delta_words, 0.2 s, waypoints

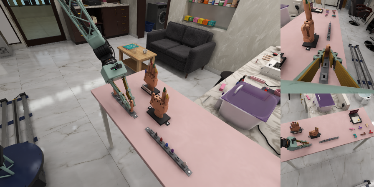R -40 514 506, 48 64 -60, -78 0 -62, 17. Camera 1395, 2 65 76, 100 -3 0

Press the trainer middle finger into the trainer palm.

R right 2 up 19 tipaway 0 close 8
